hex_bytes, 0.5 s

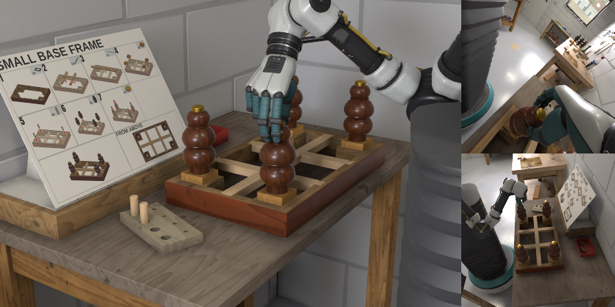R 83 382 1181, 0 100 0, -41 0 -91, 41, tips 15 18 125, 24 74 126, 6 74 125, -10 40 65, -21 39 59. Base. Camera 566, 0 34 94, 100 1 0

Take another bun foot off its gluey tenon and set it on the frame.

7FF802739800800800BEE80182F7EF7FC7CE7F07F27D17F08027FF7D28048017D9800800800
